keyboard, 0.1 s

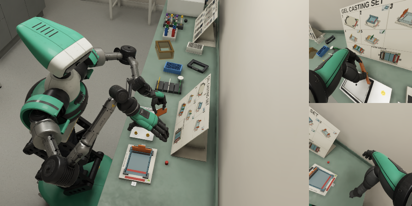R 24 830 682, 0 100 0, 99 0 -16, 96, tips 15 -24 116, 21 118 117, 4 119 118, -13 119 114, -28 115 94. L 94 1082 1055, 15 96 -22, -81 -1 -59, 21, tips 15 -21 124, 15 -71 125, 6 -44 68, -10 -41 61, -22 -40 55. Base. Camera 2031, 4 70 71, 100 -6 0

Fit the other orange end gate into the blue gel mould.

L> a7 s22 e3 x15
